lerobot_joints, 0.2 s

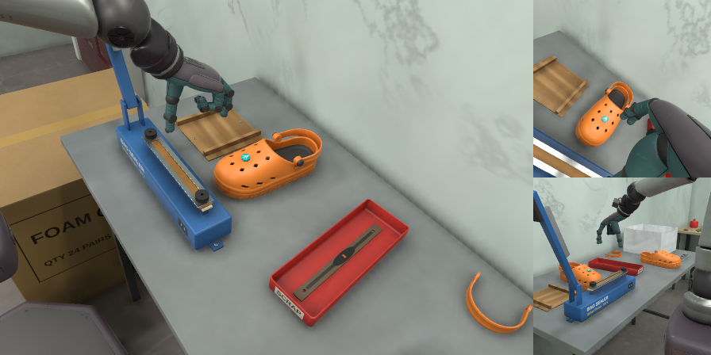R joints 75 4 51 105 14 38 -28, 487 -154 1031, 0 -1 -100, 99 -11 0, 90, tips 15 -6 124, 23 100 126, 7 99 126, -10 40 66, -21 39 60. Torso joints 576. Camera 144 -644 1468, 54 47 -70, 73 -68 9
{"j1.pos": 75.2, "j2.pos": 3.5, "j3.pos": 50.6, "j4.pos": 104.8, "j5.pos": 13.9, "j6.pos": 38.3, "j7.pos": -27.6, "grip.pos": 94, "thumb_x.pos": 14.6, "thumb_y.pos": -5.9, "thumb_z.pos": 124.5, "index_x.pos": 23.4, "index_y.pos": 99.6, "index_z.pos": 125.6, "middle_x.pos": 6.7, "middle_y.pos": 99.4, "middle_z.pos": 125.6, "ring_x.pos": -9.7, "ring_y.pos": 39.8, "ring_z.pos": 66.0, "little_x.pos": -21.5, "little_y.pos": 38.8, "little_z.pos": 59.7, "t1.pos": 575.8}

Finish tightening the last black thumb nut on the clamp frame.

{"j1.pos": 74.7, "j2.pos": 3.5, "j3.pos": 50.7, "j4.pos": 104.5, "j5.pos": 13.4, "j6.pos": 38.5, "j7.pos": -26.6, "grip.pos": 94, "thumb_x.pos": 14.4, "thumb_y.pos": -5.7, "thumb_z.pos": 124.1, "index_x.pos": 23.3, "index_y.pos": 99.6, "index_z.pos": 125.6, "middle_x.pos": 6.6, "middle_y.pos": 99.3, "middle_z.pos": 125.7, "ring_x.pos": -9.7, "ring_y.pos": 39.8, "ring_z.pos": 65.9, "little_x.pos": -21.3, "little_y.pos": 38.8, "little_z.pos": 59.7, "t1.pos": 575.8}
